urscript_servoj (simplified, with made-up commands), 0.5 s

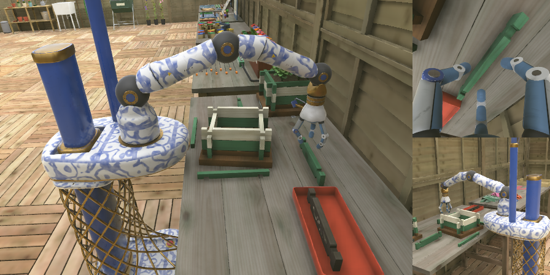R joints -4 62 -5 53 5 66 -2, 679 21 99, -2 0 -100, 100 4 -2, 62, tips 0 -28 146, 39 22 147, -39 23 147. Torso joints 588. Base. Camera 321 -915 661, -2 87 -49, 100 0 -5
servoj([-0.0716, 1.0839, -0.0849, 0.9227, 0.0795, 1.1552, -0.0373])
rq_move(143)
set_thumb([0.000, -0.028, 0.146])
set_index([0.039, 0.022, 0.147])
set_middle([-0.039, 0.023, 0.147])
set_torso([0.588])
set_base([0.000, 0.000, 0.0000])

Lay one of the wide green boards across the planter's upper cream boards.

servoj([-0.0670, 1.1862, -0.0938, 0.8055, 0.0927, 1.1622, 0.0245])
set_index([0.038, 0.022, 0.146])
set_middle([-0.039, 0.022, 0.147])
